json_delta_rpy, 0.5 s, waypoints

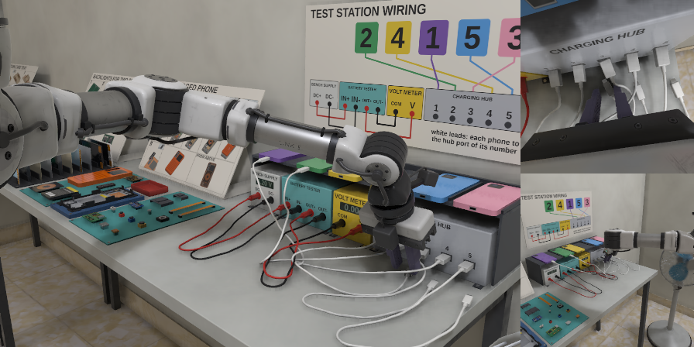R 789 -313 23, 40 -12 -91, -27 -96 0, 24. Camera -11 -479 407, 84 47 -27, 49 -87 -1

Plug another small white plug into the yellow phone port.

{"arm": {"position": {"x": -0.1, "y": -0.1, "z": 4.0}, "rotation": {"roll": 0.0, "pitch": -0.1, "yaw": 0.1}}}
